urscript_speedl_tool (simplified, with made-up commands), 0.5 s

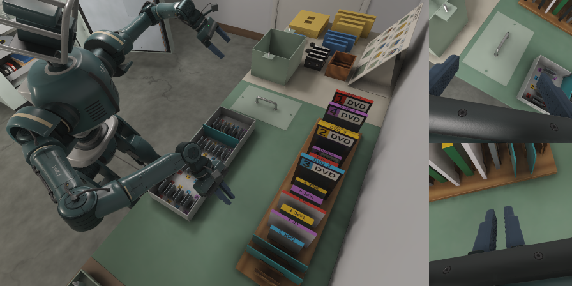R -6 752 348, 53 77 -35, -55 0 -84, 13. L -1 599 960, 68 71 -17, -24 0 -97, 110. Base. Camera 892, -6 79 61, 100 7 0

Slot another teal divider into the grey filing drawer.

right: speedl(in_tool([0.097, 0.134, 0.124, -0.01, 0.02, 0.01]), a=5)
right: rq_move(226)
left: speedl(in_tool([0.000, 0.000, 0.000, 0.00, 0.00, 0.00]), a=5)
left: rq_move(0)
set_base([0.000, 0.000, 0.000])
